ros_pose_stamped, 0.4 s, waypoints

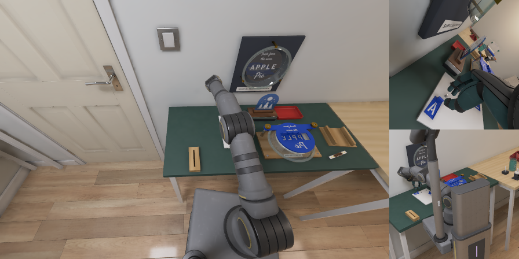R 603 54 863, 0 0 -100, 4 -100 0, 15, tips 12 25 104, 20 53 106, 6 53 106. Base. Camera 13 169 1461, 59 8 -80, 13 -99 0
pose: {position: {x: 0.6025, y: 0.0536, z: 0.8627}, orientation: {x: 1.000, y: 0.021, z: 0.001, w: 0.002}}
gripper: {position: 0.0148}
thumb: {thumb_x: 0.0124, thumb_y: 0.0255, thumb_z: 0.1042}
index: {index_x: 0.0200, index_y: 0.0526, index_z: 0.1056}
middle: {middle_x: 0.0057, middle_y: 0.0531, middle_z: 0.1055}
base: {forward: 0.0000, left: 0.0000, turn_left: 0.000}

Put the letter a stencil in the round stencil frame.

pose: {position: {x: 0.6049, y: 0.0545, z: 0.8281}, orientation: {x: 1.000, y: 0.021, z: 0.000, w: -0.002}}
gripper: {position: 0.0149}
thumb: {thumb_x: 0.0123, thumb_y: 0.0255, thumb_z: 0.1042}
index: {index_x: 0.0201, index_y: 0.0525, index_z: 0.1056}
middle: {middle_x: 0.0059, middle_y: 0.0536, middle_z: 0.1061}
